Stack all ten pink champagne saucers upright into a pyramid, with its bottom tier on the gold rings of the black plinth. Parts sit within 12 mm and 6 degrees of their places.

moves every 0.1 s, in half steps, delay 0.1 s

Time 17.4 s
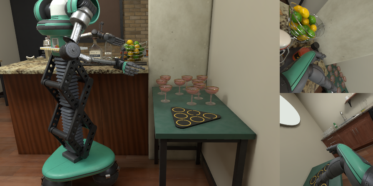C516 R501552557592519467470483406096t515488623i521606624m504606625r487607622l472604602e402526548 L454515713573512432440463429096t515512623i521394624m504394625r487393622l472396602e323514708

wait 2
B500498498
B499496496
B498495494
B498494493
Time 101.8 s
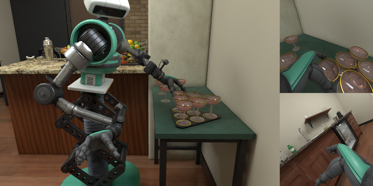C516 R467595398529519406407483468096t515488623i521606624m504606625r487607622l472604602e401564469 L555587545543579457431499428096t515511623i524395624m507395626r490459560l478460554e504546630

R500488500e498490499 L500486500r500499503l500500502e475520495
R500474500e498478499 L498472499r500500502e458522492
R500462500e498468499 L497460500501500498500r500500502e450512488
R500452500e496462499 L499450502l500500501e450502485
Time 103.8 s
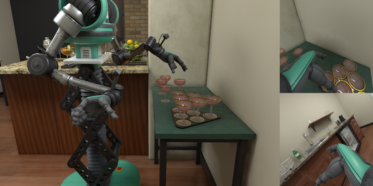C516 R467561398529519406407483468096t515488623i521606624m504606625r487607622l472604602e400533468 L555553545543580457431499428096t515512623i524396625m507394626r490459566l479460559e467541611

hold
L500490503
L501482511
L506482528
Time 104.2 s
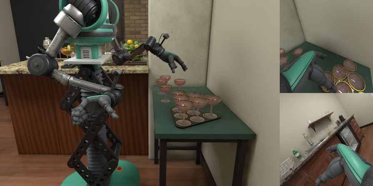C516 R467561398529519406407483468096t515488623i521606624m504606625r487607622l472604602e400533468 L555552545544579457431499428096t515512623i524396625m507394626r490459566l479460559e467542611

L511488547
L513500567500498500500
L514512581502496501500e480482556
L516520591502492501500e477478556
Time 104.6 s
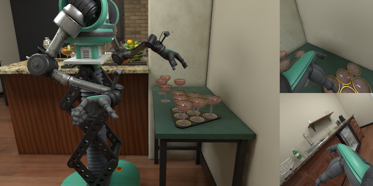C516 R467561398529519406407483468096t515488623i521606624m504606625r487607622l472604602e399533468 L557550555544579458431499428096t515512623i524396625m507394626r490459566l479460559e465540618

L517526596502488504500e475480549
L517532596502484504500e477484538
L517534594503482503500e480486530
L517536594505480504500e484488526
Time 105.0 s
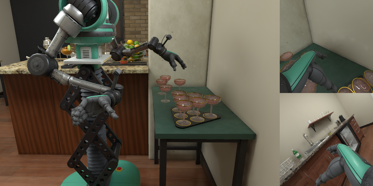C516 R467561398529519406407483468096t515488623i521606624m504606625r487607622l472604602e400533468 L561556575545581462437499422096t515512623i524396625m507394626r490459566l479460559e461536629

L517534594503480505500e488488521
L517536594503480505500e490490518
L517536594503480505500e493490515
L515538595503480505500e497492513
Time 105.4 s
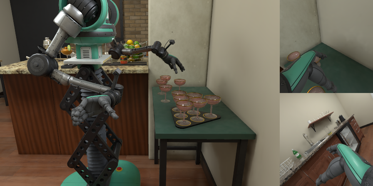C516 R467561398529519406407483468096t515488623i521606624m504606625r487607622l472604602e399533468 L565564596547583471449499414096t515512623i524396625m507394626r490459566l479460559e458533634

L517536594505480504500e500492510
L516534588505484504500e504492508
L516530582503488503500e504490508
L513526570502490501500e502492510
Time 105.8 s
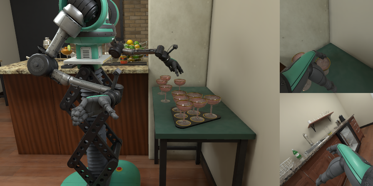C516 R467560398529519406407483468096t515488623i521606624m504606625r487607622l472604602e399533468 L569572616548586480461500408096t515512623i524396625m507394626r490459566l479460559e458531636

L509520556
L507516542
L506510528
L503504513
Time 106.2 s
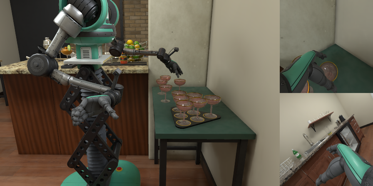C516 R467561398529519406407483468096t515488623i521606624m504606625r487607622l472604602e399533468 L571577629548586482465500406096t515512623i524396625m507394626r490459566l479460559e458529638

L499500504
hold
hold
L501510498
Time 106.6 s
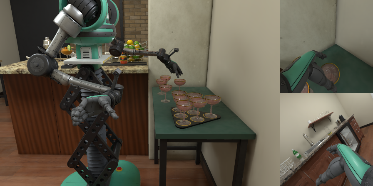C516 R467561398529519406407483468096t515488623i521606624m504606625r487607622l472604602e399533468 L572578631548586482465500406096t515512623i524396625m507394626r490459566l479460559e458529638

L504520495
L504528495500498500500
L503532497
L501530498
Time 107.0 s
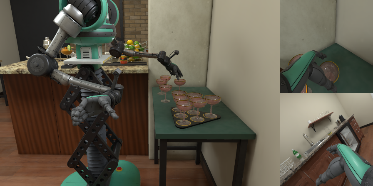C516 R467561398529519406407483468096t515488623i521606624m504606625r487607622l472604602e399533468 L572583630548586483466500406096t515512623i524396625m507394626r490459566l479460559e458530636

L500524500t500497501i500503501m500503500
L500518500t500492501i500508500m500508499
L500512500t500488501i500511500m500511500
L500506500t500488500i500510499m500512500
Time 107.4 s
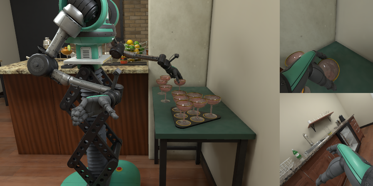C516 R467560398529519406407483468096t515488623i521606624m504606625r487607622l472604602e399533468 L573588630548586483466500406090t515506625i524402626m507399625r490459566l479460559e459532634

Lt500499501i500498501m500500501
Lt500493502i499500501m500500501r500500498l500500499
Lt499486502i499505501m500504500r500500497l500500497
Lt500486502i499506501m500506500
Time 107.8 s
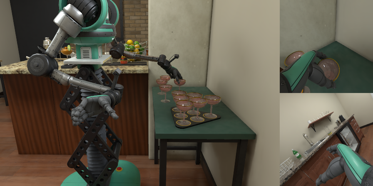C516 R467561398529519406407483468096t515488623i521606624m504606625r487607622l472604602e399533468 L573588630548586483466500406085t516502625i524403626m507402626r490459565l479460559e459532634

Lt500486501i500508501m500508499r500500497l501500498
Lr500500497l501499498
Ll500500498
Lr500500497l500500498
L498496499
L500490497r500499497l500499498
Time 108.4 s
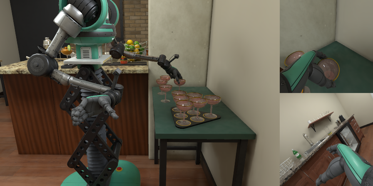C516 R467561398529519406407483468096t515488623i521606624m504606625r487607622l472604602e399533468 L573588630548586483466500406083t515501625i524404626m507403625r490459560l479460554e459532634

L500480490
L499470479
L498462465r499499498l500499498e503496503
L496454451499502502500
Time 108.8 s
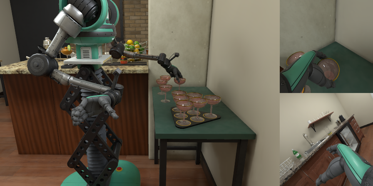C516 R467560398529519406407483468096t515488623i521606624m504606625r487607622l472604602e399533468 L572585628548586483466500406083t515501625i524404626m507403625r490459557l479459552e459532634

L495446437499506502500
L495444424500510500500
L494444415500516500500
L494448410500520500500e515502494
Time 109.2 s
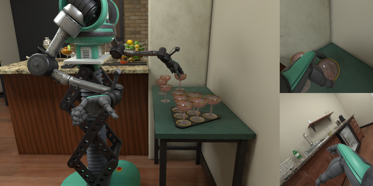C516 R467561398529519406407483468096t515488623i521606624m504606625r487607622l472604602e400533468 L571574615547586481463500407083t515501625i524404626m507403625r490458556l478458551e460533633

L493452407500524500500e517500495
L493456407499528502500e518502491
L495460405499530502500e519502487
L495464405500530500500e521504484
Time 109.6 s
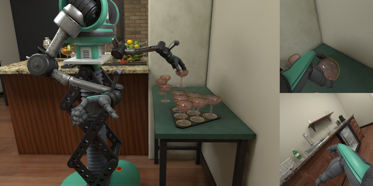C516 R467560398529519406407483468096t515488623i521606624m504606625r487607622l472604602e399533468 L569563594543586473447500415083t515501625i524404626m507403625r490458556l478458551e463533631

L494464402498530499500e525504479
L493468401497530500500e527506476
L493470401499530502500e530504473
L493470401500530500500e532504470
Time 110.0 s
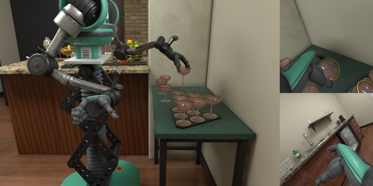C516 R467561398529519406407483468096t515488623i521606624m504606625r487607622l472604602e399533468 L567556573535586464429499429083t515501625i524404626m507403625r490458556l478458551e469534626

L494470400498530499500e535504467
L494476400497530500500e536504462
L494478400499530502500e537500458
L492478398500530500500e535498454
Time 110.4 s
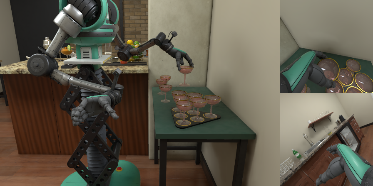C516 R467561398529519406407483468096t515488623i521606624m504606625r487607622l472604602e399533468 L565550551526586457415499447083t515501625i524404626m507403625r490458556l478458551e476535619

L494484397500526500500e533498450
L492490398497522500500e531498446
L493500404497518500500t502487501m499507500r500499500
L494508415500512500500
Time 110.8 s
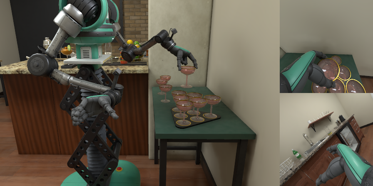C516 R467561398529519406407483468096t515488623i521606624m504606625r487607622l472604602e400533468 L563547528517586452406498465083t515501625i524404626m507403625r490458556l478458551e484535607

L494510431500508500500
L493512445
L496512463
L498510477
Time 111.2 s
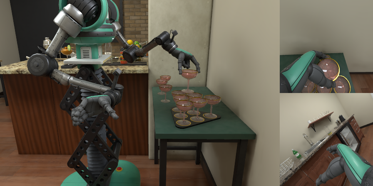C516 R467561398529519406407483468096t515488623i521606624m504606625r487607622l472604602e400533468 L561550512513586451404498471083t516501625i524404626m506403625r490457556l478458551e487535597

hold
L498502499
Lt499487501
hold
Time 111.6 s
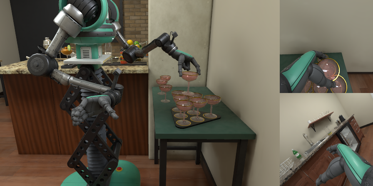C516 R467561398529519406407483468096t515488623i521606624m504606625r487607622l472604602e400533468 L561551509513586451404498471083t516501625i524404626m506403625r490457556l478458551e486535594

hold
L500506500500502497500
L502514501
L502520501500502497500
